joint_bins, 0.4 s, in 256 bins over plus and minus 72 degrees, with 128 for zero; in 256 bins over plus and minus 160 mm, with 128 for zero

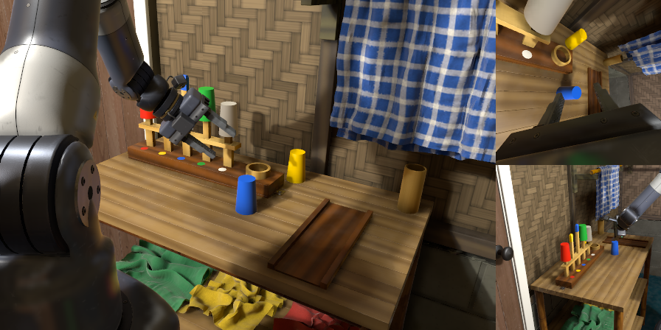R joints -33 46 90 -64 58 46, 556 116 152, 51 -59 -63, 26 -60 76, 59. Torso joints 503. Base. Camera -135 -358 466, 79 46 -40, 51 -86 2

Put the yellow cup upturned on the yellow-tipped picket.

154 133 108 158 104 139 137 128 128 128 128
